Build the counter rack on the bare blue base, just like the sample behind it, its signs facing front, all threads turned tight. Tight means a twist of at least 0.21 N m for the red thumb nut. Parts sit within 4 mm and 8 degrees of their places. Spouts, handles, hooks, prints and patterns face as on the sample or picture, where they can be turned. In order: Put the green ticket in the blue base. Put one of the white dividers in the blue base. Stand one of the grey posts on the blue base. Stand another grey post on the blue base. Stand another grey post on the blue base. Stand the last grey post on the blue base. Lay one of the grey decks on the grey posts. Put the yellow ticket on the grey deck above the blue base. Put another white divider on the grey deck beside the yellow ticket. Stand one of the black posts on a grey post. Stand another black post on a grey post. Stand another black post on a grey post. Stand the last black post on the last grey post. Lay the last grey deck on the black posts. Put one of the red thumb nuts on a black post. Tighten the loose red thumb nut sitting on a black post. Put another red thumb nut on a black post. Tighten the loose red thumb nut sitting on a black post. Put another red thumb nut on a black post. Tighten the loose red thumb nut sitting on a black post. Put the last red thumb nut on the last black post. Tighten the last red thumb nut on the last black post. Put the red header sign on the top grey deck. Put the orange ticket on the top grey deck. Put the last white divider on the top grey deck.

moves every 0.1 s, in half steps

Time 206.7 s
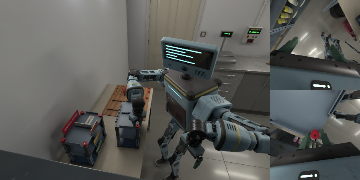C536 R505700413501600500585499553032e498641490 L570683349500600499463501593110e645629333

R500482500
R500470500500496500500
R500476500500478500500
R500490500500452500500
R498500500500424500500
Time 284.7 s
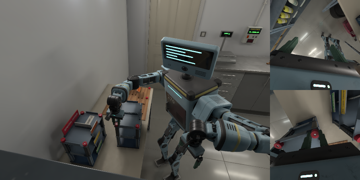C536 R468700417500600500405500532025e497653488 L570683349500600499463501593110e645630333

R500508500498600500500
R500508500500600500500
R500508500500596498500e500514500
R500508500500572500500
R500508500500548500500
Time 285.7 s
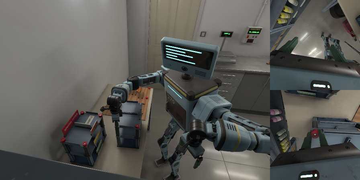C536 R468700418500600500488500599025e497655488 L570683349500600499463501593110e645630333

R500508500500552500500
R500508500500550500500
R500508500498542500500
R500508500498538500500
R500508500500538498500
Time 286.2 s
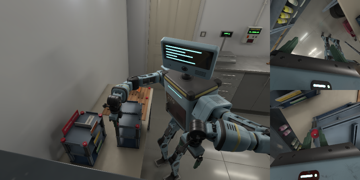C536 R468700418500600500529500596025e496655488 L570683349500600499462501593110e645630333

R500508498500538498500
R500508500500536500500
R500508500500528500500
R500508500500518498500
R500508500498514500500
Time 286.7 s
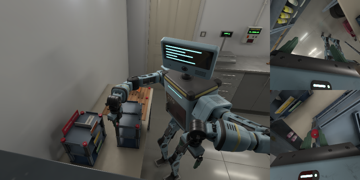C536 R468700418500600501551499586025e497655488 L570683349500600499462501593110e645630333

R500508500498512500500
R500508500500512498500
R500508500500514500500
R500508500500514500500
R500508500500514498500
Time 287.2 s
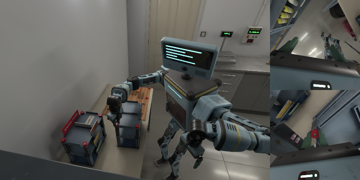C536 R468700418500600500561500579025e497655488 L570683349500600499462501593110e645630333

R500508500500512500500
R500508500500512500500
R500508500500514500500
R500508500500514500500
R500508500500514500500
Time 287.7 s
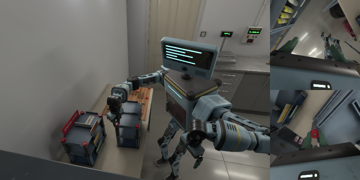C536 R468700418500600500569500572025e497656488 L570683349500600499462501593110e645630333

R500500500500498500500
hold
hold
R500500500500498500500
hold
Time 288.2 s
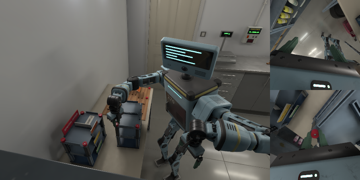C536 R468700418500600500568500573025e496656488 L570683349500600499462501593110e645630333

R500500500500502500500
R500502500500512500500
R500504500500518500500
R500504500500516500500
R500504500500512500500
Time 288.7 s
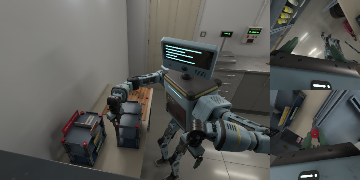C536 R468700418500600500575500567025e497656488 L570683349500600499463501593110e645630333

hold
hold
R500504500500506500500
R500504500500510500500
hold
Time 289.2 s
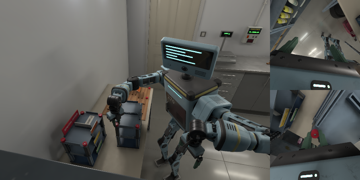C536 R468700418500600501578500562025e497656488 L570683349500600499462501593110e645630333

hold
R500504500500502500510
R500504500500502500508
hold
hold
hold
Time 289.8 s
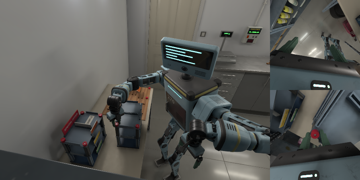C536 R468700418500600501579500562033e496656488 L570683349500600499463501593110e645630333

hold
R500490500
R500480502
R500468508
R498462520500500500506
R499466544500498500500
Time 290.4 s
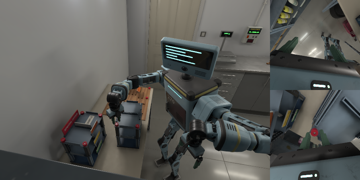C536 R468694420500600500579500562035e496653490 L570683349500600499463501593110e645630333

R501474572500492500500e471488578
R502484600500482500500e468486609
R500492618500474498500e476480630
R502502626500464498500e484488632
R502504628500456498500
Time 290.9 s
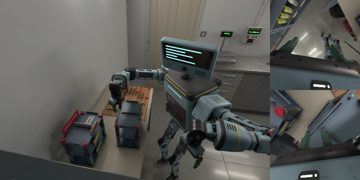C536 R468690443500600500568500573039e489649520 L570683349500600499463501593110e645630333

R504510628502454498500
R504510626502454500500
R508514626500454500500
R510516626500454498500
R512520626502454498500
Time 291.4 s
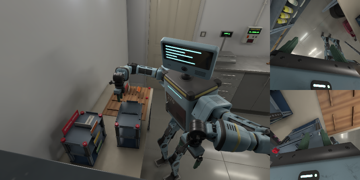C536 R469693481500600499527500596039e494653553 L570683349500600499462501593110e645630333

R516524624502454498500
R518526622500454500500
R520528620500454500500
R522532620502454500500
R524534620502454500500
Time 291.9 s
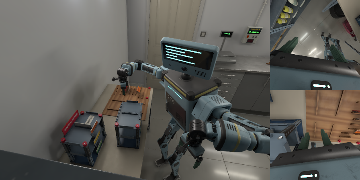C536 R474700515501600500483500599039e512658582 L570683349500600499462501593110e645630333

R526536618500454498500
R526536618500454498500
R528538618500454500500
R530540616500454500500
R530540616502454500500
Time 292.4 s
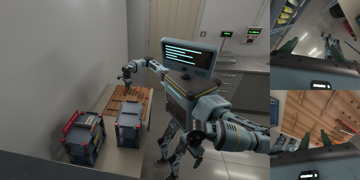C536 R481709544501600499447501585039e538657600 L570683349500600499462501593110e645630333

R532540615502454500500
R536540613500454500500e588488525
R540542611500452500500e586490519
R546542609500450500500e582488513
R554546605502450500500e578486507
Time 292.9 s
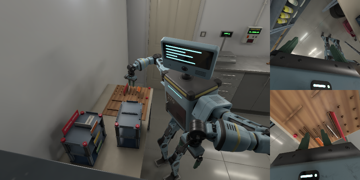C536 R493722579502600500413502550039e563653607 L570683349500600499462501593110e645630333

R560542601500450500500e576486503
R568544595500450500500e574488499
R577544587500450500500e576488497
R587544577502450500500e576490493
R599542564502452500500e580490487
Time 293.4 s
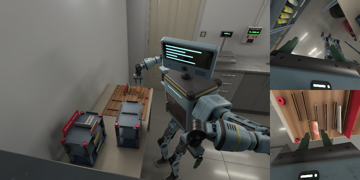C536 R512734604501600500400501506039e584650606 L570683349499600499463501593110e645629333

R605542552500456500500e580490481
R605540542500466500500e576492479
R601538538500474500500e568496479
R583536531500484500500e548492483
R562532523500492500500e518478490
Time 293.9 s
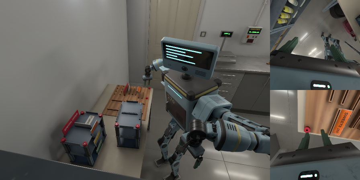C536 R540745616500600500403500477039e603648601 L570683349500600499463501593110e645630333

R538522515e500476496
R520514508e492484500
R508508504
hold
hold
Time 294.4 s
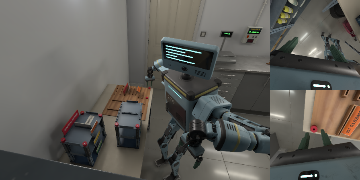C536 R546748618501600500403501476039e602644600 L570683349500600499463501593110e645630333

hold
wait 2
R500508498
R502518496e482494506
R502530498e470492508
R504536500
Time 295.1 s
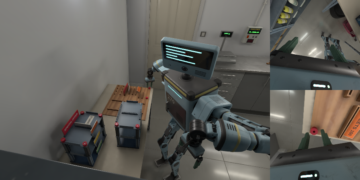C536 R546752618501600500403501476039e599644602 L570683349500600499462501593110e645630333

R502532500
R500520500
R500510500
hold
hold
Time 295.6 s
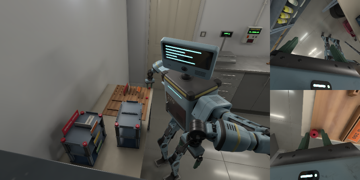C536 R546757618501600500403501476039e596646603 L570683349500600499462501593110e645630333

R500500500502498500461
hold
R500500500500500500500
hold
hold
hold
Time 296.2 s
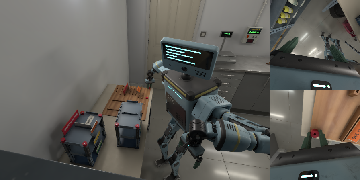C536 R546757618500600501403501475026e596646603 L570683349500600499462501593110e645630333

R500490500
R500478498
R494460494
R482448486
R464438471500494498500e500474496
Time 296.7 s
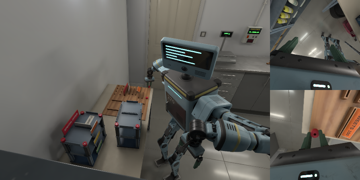C536 R545751617500600501403501475026e598641601 L570683349500600499462501593110e645630333

R445434457500484498500e490478498
R427438443500468500500e474484504
R417446433498452500500e458492509
R415448425498444500500e450498513
R419452417500440500500e444504513
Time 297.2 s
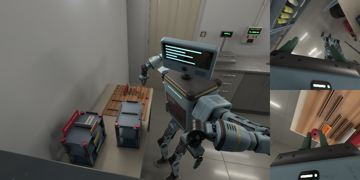C536 R525733600501600500417501444026e590637603 L570683349500600499462501593110e645630333

R425452411500438500500e444510513
R432454407500436500500e440516511
R440452401498436500500e438518511
R446452397498438500500e430522509
R450454395500438500500e422528505
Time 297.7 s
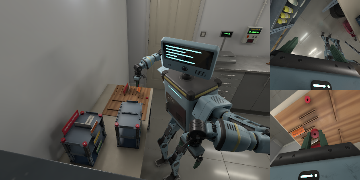C536 R507719574501600500464500407026e573641606 L570683349500600499463501593110e645629333

R454456393500438500500e414534501
R458454393498438500500e406540494
R462452391498438500500
R466456389500440500500
R468454388500440500500
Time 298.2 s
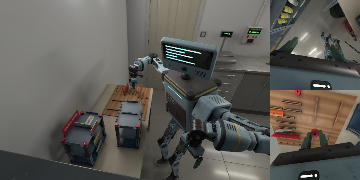C536 R496707544501600500523500403026e545652603 L570683349500600499462501593110e645630333

R472456386500438500500
R478456384500436500500
R486458382500434500500e383532416
R494460380498434500500
R506464380498432500500e406500402
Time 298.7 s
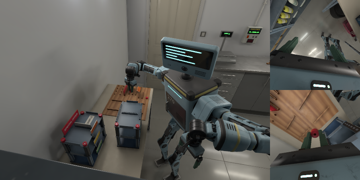C536 R491695512501600500575499434026e512663582 L570683349500600499463501593110e645630333

R522470382500432498500e420476403
R540476387500434500500e437458409
R558486397498438500500e449464413
R569496409498450500500e457482413
R569502419500462500500e463494411
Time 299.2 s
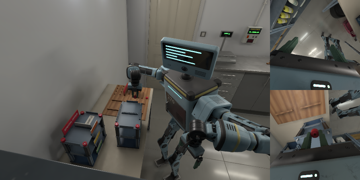C536 R503690482501600500599499487026e495656556 L570683349500600499462501593110e645630333

R555508435500478500500
R539518455498490498500
R522520476
R508516490
R502508498
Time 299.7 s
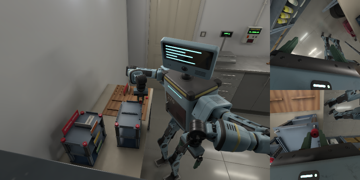C536 R512693471501600500600499498026e491657544 L570683349500600499463501593110e645630333

hold
R500500500
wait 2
R500502502
R500502506
R500502508
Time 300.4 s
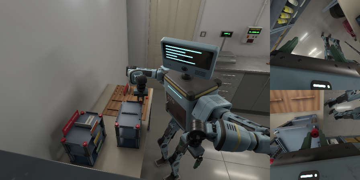C536 R512694472501600500600499498026e491658544 L570683349500600499462501593110e645630333

R500502510
R500502510
R500504510
R500506508
R500508504
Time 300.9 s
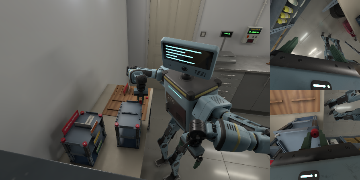C536 R513695475501600500600499498026e492658547 L570683349500600499462501593110e645630333

R500508500
R500510500
R500510500
R500510500
R500510500
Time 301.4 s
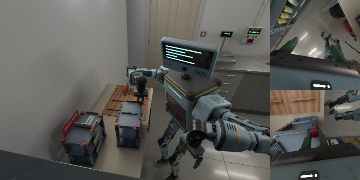C536 R513698475502600500600498498026e492660547 L570683349500600499463501593110e645630333

R500510500
R500508500
hold
hold
R500508500502524500500
R500510500502552500500
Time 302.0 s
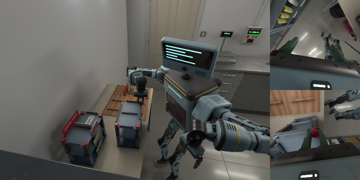C536 R513698475501600500600499491026e492660547 L570683349500600499463501593110e645630333

R498510500500578500500e500494504
R498508500500600498500e502492506
R500508502500612498500e502494506
R500508500500614500500e502494504
R500508500500614498500e500496504
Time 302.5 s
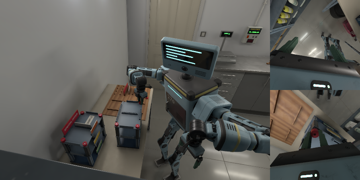C536 R512698475501600500562500422025e492658548 L570683349500600499463501593110e645630333

R500508500500614498500e500496506
R500508502498614498500e502498506
R502508500498614500500e502496508
R502508500498612498500e502496504
R502508500498612498500e502496506
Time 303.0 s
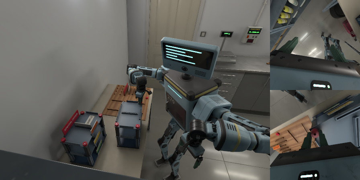C536 R512698475501600501453501412025e492655549 L570683349500600499462501593110e645630333

R502508500498614498500e502496506
R502508500500614500500e502494504
R502508498500614500500e500496502
R502508498498614500500e502496504
R500508498498614500500e502494504
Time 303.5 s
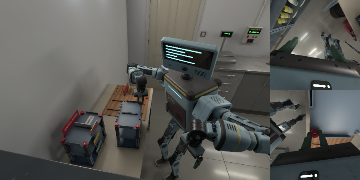C536 R513698476501600501400501498025e493653549 L570683349500600499463501593110e645630333

R500508498498614500500e502494502
R500508498500614500500e500494502
R500508498500614500500e500494502
R500508498500614500500e500494502
R500508498500614500500e500494502
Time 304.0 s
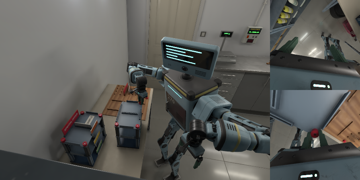C536 R513698475501600500450500587025e493650550 L570683349500600499462501593110e645630333

R500508498500614500500e500494500
R500508498500614500500e500494502
R498508498498614498500e502494502
R498508498498608498500e502494502
R500508498500588500500e500496500
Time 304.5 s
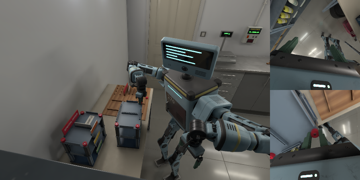C536 R513698475501600500550499587025e493648550 L570683349500600499462501593110e645630333

R500508498500562500500e500498500
R498508498498538498500
R498508500498520498510
R500508500500508500508
hold
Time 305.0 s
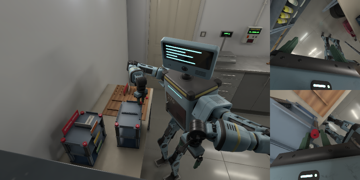C536 R513699475501600500575499566035e493647550 L570683349500600499462501593110e645630333

hold
R500496500
R500484500
R500472500500496500500
R500478498500476500500
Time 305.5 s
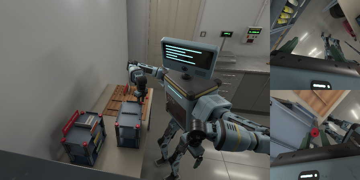C536 R513697475501600500575499566033e494646550 L570683349500600499462501593110e645630333

R500490500500450500500
R500498500500420500500
R498500500500398500506
R498500500500388500500e498508500
R500500500500386500500
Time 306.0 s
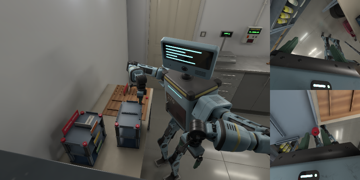C536 R513695475501600500507500600039e493648549 L570683349500600499462501593110e645630333

R500500500500386500500
R500500500500386500500
R500502502500384500500e500510500
R500502502500384500500
R500500500500386500500
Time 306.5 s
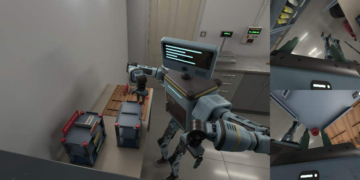C536 R513695475501600500415501552039e493651549 L570683349500600499463501593110e645630333

R500500500500386500500
R500500500500384500500
R500502500500384500500e498508500
R500500500500386500500
R500500500500386500500
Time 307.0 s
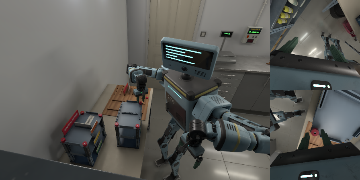C536 R513695475501600500414501449039e492654548 L570683349500600499462501593110e645630333

R500500500500386500500
R500500500500386500500
R500502500500384500500e500508500
R500500500500384500500
R500500500500386500500
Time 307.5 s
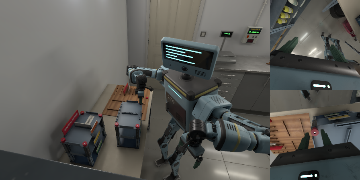C536 R513694475501600500506500400039e492658547 L570683349500600499463501593110e645630333

R500502500500386500500
R498500500500386500500
R498500500500384500500e500506498
R500500500500384500500
R500500502500390500500
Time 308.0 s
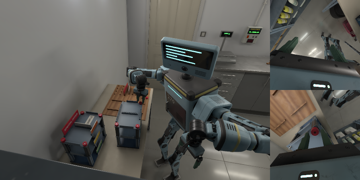C536 R512695475502600500591499459039e492661546 L570683349500600499463501593110e645630333

R500504500500410500500e500488506
R500508500500434502500
R500514500500464502500
R500520500
R500514500
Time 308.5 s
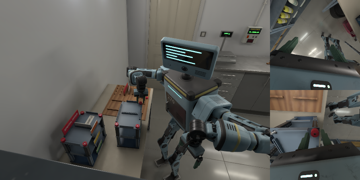C536 R512698475501600500600499509039e492661547 L570683349500600499462501593110e645630333

R500506500500502500461
R500502500
hold
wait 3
R500504500
R500508500500504500500
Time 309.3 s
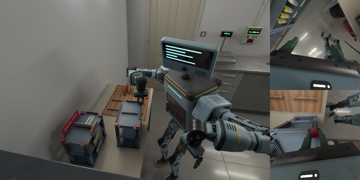C536 R512698475501600500600499508026e492662547 L570683349500600499463501593110e645630333

R500508500500524498500
R500508500500548498500e500496504
R500508500500578500500e500492504
R500508500500604500500e500494504
R500508500500614498500e502496504
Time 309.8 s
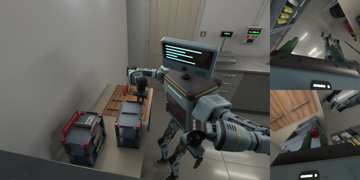C536 R512698475501600500589499454026e492660548 L570683349500600499462501593110e645630333

R500508500500616498500e502496504
R500508500500616498500e500496504
R500508500500616498500e500496504
R500508500500616500500e500496504
R500508500500616500500e502496504
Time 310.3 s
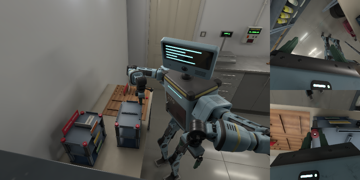C536 R512698475501600501512500401026e492658548 L570683349500600499462501593110e645630333

R500508500498616500500e502496504
R500508498498616500500e500496504
R500508498500616498500e500496502
R500508498500616498500e502496502
R500508500500614500500e502494504
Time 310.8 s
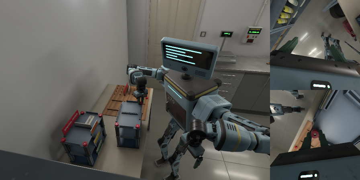C536 R512698475501600501418502443026e492655549 L570683349500600499463501593110e645630333

R500508500500616500500e502494504
R500508500500616500500e500496504
R500508498500616500500e500494502
R500508498500616500500e500494502
R500508500500616500500e502494504
